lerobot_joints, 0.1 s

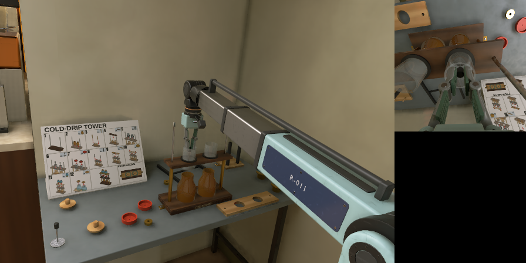R joints 5 96 163 163 0 -96 0, 828 -72 1020, 0 0 -100, 9 100 0, 12. Torso joints 673. Camera -78 466 1433, 81 -50 -32, -50 -86 9
{"j1.pos": 5.3, "j2.pos": 96.1, "j3.pos": 162.9, "j4.pos": 162.9, "j5.pos": 0.1, "j6.pos": -96.1, "j7.pos": 0.0, "grip.pos": 13, "t1.pos": 673.5}

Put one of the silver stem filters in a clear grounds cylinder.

{"j1.pos": 5.3, "j2.pos": 95.3, "j3.pos": 162.1, "j4.pos": 162.1, "j5.pos": 0.1, "j6.pos": -95.2, "j7.pos": 0.0, "grip.pos": 0, "t1.pos": 673.5}
